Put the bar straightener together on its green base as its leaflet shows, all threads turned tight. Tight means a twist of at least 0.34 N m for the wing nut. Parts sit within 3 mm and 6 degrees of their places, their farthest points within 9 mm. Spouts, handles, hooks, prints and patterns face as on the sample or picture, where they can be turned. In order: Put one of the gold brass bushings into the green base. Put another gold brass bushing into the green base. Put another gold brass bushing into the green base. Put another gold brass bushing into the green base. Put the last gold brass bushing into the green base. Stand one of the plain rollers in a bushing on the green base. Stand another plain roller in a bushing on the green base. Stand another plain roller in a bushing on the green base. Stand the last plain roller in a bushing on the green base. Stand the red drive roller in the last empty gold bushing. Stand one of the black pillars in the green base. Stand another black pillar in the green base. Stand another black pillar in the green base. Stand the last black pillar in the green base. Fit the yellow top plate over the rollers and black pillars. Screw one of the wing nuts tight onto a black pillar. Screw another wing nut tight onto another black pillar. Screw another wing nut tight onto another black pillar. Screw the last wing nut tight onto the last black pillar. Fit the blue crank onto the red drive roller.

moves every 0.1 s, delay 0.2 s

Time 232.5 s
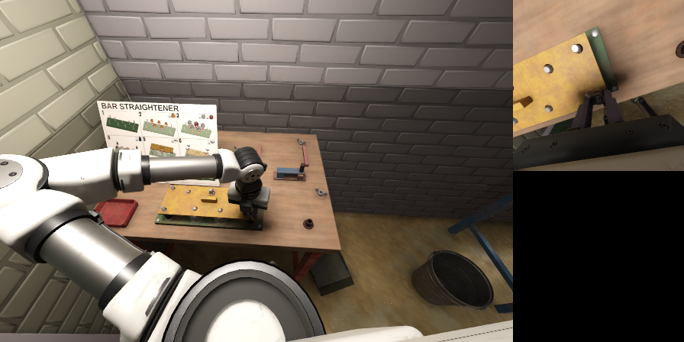C549 R495640325500600500596500471022e419554285

hold
R500501500500505500518
hold
hold
hold
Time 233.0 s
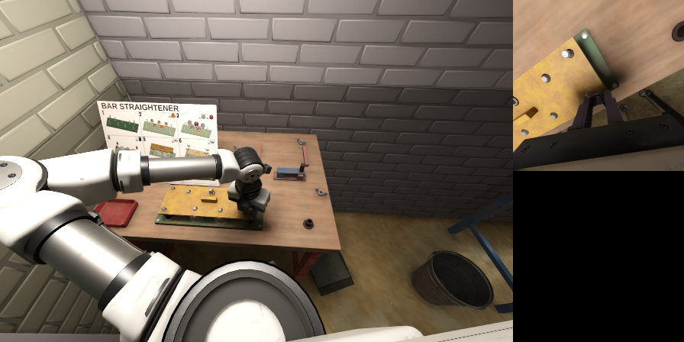C549 R495640325500600500592500461025e418554285

R501499500
R501493500
R501485500500500500500
R504475501500498500500
R509470504500496500507
